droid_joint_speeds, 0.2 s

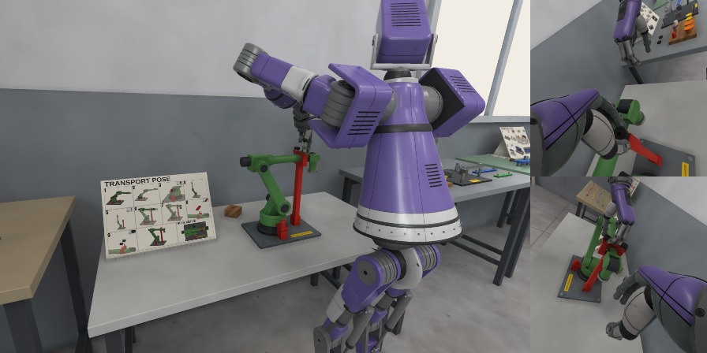R joints 54 45 -21 100 80 -94 -33, 459 -223 394, -1 -4 -100, 41 91 -4, 41, tips 15 19 124, 24 75 125, 6 75 126, -10 40 66. L joints 126 31 -123 115 73 -36 50, 439 6 391, 0 1 -100, -71 70 1, 20, tips 16 -29 124, 24 -63 125, 6 -64 125, -10 -41 57. Torso joints 525. Base. Camera -558 675 614, 86 -41 -29, -42 -91 4

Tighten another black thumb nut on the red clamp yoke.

[0.00, -0.01, -0.01, -0.01, -0.01, 0.00, -0.01, 0.57, 0.000, 0.000, 0.000, 0.000, 0.000, 0.000, 0.000, 0.000, 0.000, 0.000, 0.000, 0.000, -0.24, 0.14, 0.18, -0.39, 1.53, 0.26, -2.62, 0.95, 0.000, 0.000, 0.000, 0.000, 0.000, 0.000, 0.000, 0.000, 0.000, 0.000, 0.000, 0.000, 0.002, 0.000, 0.000, 0.00]
